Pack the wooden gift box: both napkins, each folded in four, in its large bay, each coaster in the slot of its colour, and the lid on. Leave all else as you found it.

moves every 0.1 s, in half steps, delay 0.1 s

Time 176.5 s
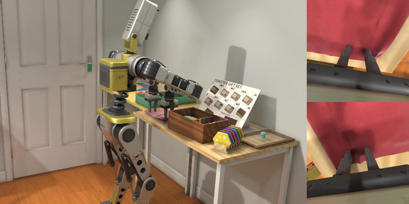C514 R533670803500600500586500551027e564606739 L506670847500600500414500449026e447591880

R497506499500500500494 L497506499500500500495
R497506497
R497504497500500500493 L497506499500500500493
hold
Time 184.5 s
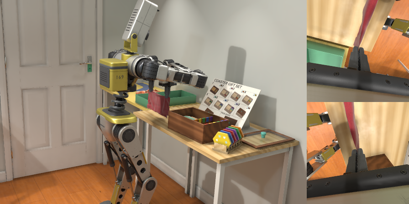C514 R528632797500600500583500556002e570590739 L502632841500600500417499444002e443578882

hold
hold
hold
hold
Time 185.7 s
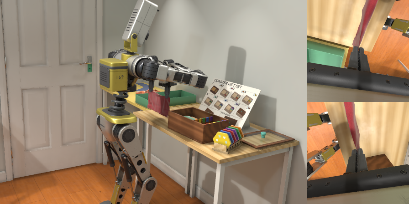C514 R528632797500600500583500556002e570590739 L502632841500600500417499444002e443578882

R518528510 L518528510
R531544517 L529544517
R540554524e498514494 L540554524
R550562529e497514497 L550562529
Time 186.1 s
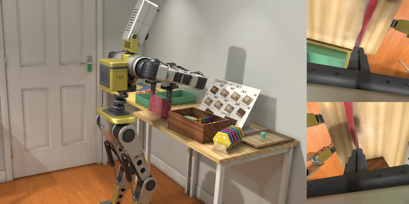C514 R533639800500600500583500556002e570592738 L507639843499600500417499444002e446581882

R556564533500500500500 L556564533
R559564535 L559562535
R559562535 L559562535
R559562535 L559564535
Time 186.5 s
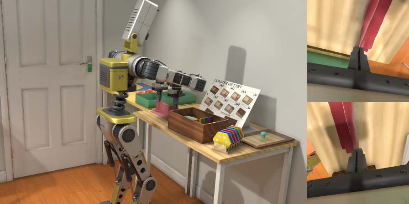C514 R545653807500600499583500556002e568596739 L519653850499600500417499444002e453586881

R559562535 L559562535
R551556531 L554556532
R543548525502500499508 L545548527501500497508
R533532520 L534532520
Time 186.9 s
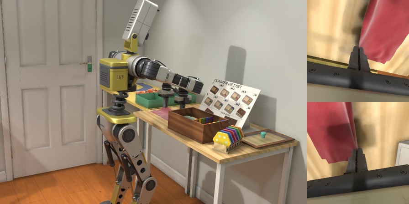C514 R557666814500600500583501556003e565600742 L530666857499600500417499444002e463592877

R524518515500500500515 L524516513500500500523
R514504510 L516504509
R508498506 L510498505
L505496502
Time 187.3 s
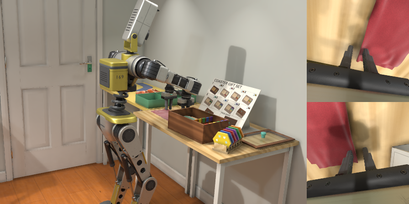C514 R561669817499600499583501556025e563601746 L535669860499600499417499444025e468594875

R501496502 L503494501
R501482502 L501484502
R498466501502502499500 L500468500499502498500e496478508
R490452497502510499500 L501452497497510499500
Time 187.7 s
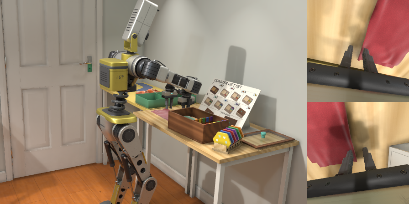C514 R562666817500600500583500556025e563601746 L536666860499600499417499444025e468594875

R477446495504524501507 L507444495496522499507
R456454490510544503500e516490473 L514454491491544499500
R438466486514562504505 L519466487487564498505
R430474486514572504500 L521474482484572497500
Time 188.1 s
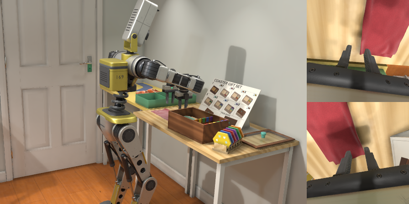C514 R553655815500600507596498529037e567598740 L538655859500600493404498472037e469588876

R428480489514576504503 L519480481484574497503
R431488497511576502500 L516488473487576498500
R434496504509576501500 L513494464487576500500
R435502514508576499500 L511502454490576501500
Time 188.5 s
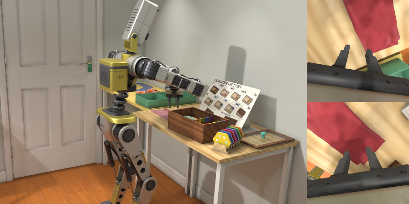C514 R538652814505599515596499474040e565603740 L542652853494599484404499526040e474589874

R438510522506578500500 L508512449494576500500e539504478
R440518527504578499500 L505518441496576501500e544502474
R443520531502574499500 L507520440496574501500
R454518525502560499500 L506518449498560501500
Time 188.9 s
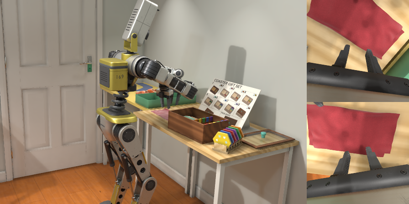C514 R527655819513598513572500431040e558608748 L543655842486598486428499569040e481589870

R468512518502544499500 L503512465498542501500
R484506508501524497500 L500506481498524501500
R495502504 L500502494500508500500
hold
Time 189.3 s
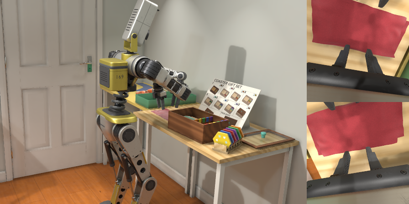C514 R521657822518598510551500414040e549613756 L544657836481598489449500586040e487591866

R500500500
R500500500 L500504500
R501510502 L493520498
R501520502 L485538495
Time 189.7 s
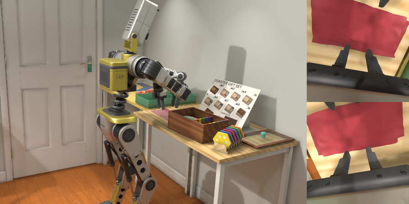C514 R521658822518598510551500414040e549613756 L543659836482598489449500586040e486592866

R499526503 L483550495
R499526503e499504498 L488552496
R499520503 L493542498
R501514502 L500528500
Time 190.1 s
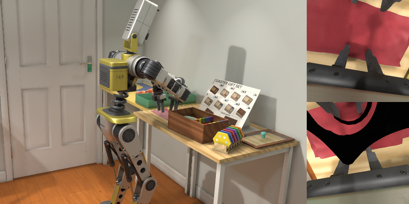C514 R520662822518598510551500414040e548614755 L541668835482598489449500586040e485596865

R500506500 L505514502
L508506504
L511506507
L512506509
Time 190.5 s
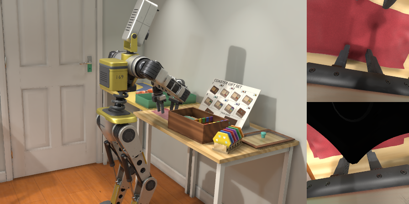C514 R520664823518598510551500414040e548614755 L542670835482598489449500586040e486597864

L511506507
L508506506
hold
hold
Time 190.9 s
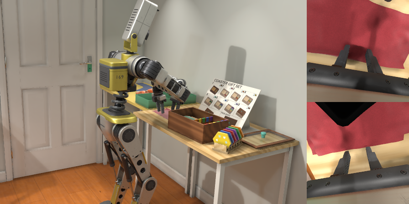C514 R521664823518598510551500414040e548614755 L544670837482598489449500586040e487597863

hold
R503504501501500497500 L499500503
R508506504504500494500 L501494502
R513510506508500487500 L506488504e504488501
R515512505512500481500 L510484505e508484499
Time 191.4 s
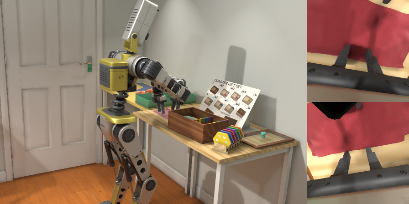C514 R522665823523596513551500414040e548614755 L544669837482598489449500586040e488596863

R510518505511500483500 L512494504
R508522504507500489500 L509510501
R505518502 L504516501
R501514502501500497500 L500512500
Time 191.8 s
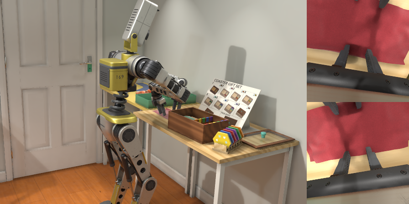C514 R524668824531593519551500414040e548615754 L546669838482598489449500586040e489596862

R500508500 L500506500
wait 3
R502504499
R502506499 L500504500
R502506499 L500506500
R504506499500500500493 L500506500500500500492
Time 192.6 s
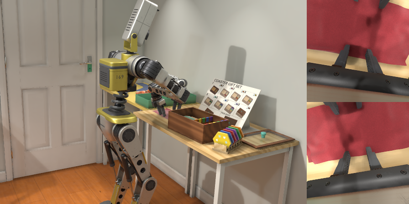C514 R524670824532593519551500414040e547616754 L546670838482598489449500586040e489596862

L501506497
R503506497498500501494 L501506497500500500495
L501506497
R503506497500500500494 L501506497500500500493
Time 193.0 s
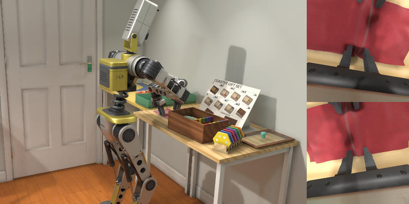C514 R524670824532593519551500414027e548616754 L546670837482598489449500586027e489596861

hold
R503506497498500501494 L501504497498500501494
R503508497
R503508497500500500495 L501506497500500500495
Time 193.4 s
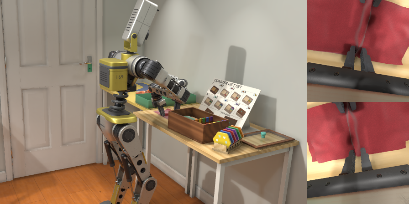C514 R524670824532593519551500414015e548616753 L547670837482598489449500586015e490597861

R504506494 L501506496
R504508494498500501495 L501506496500500500495
R503508497498500501495 L501506496500500500495
R503506497 L501506497
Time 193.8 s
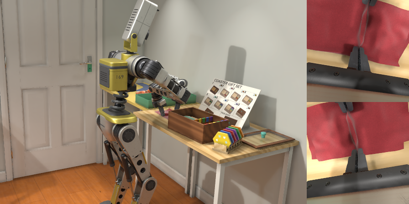C514 R525670823532593520552501414003e549616753 L547670837482598489449500586002e490597861

L502506495
R503506497
R502506495
R504506494 L501508497
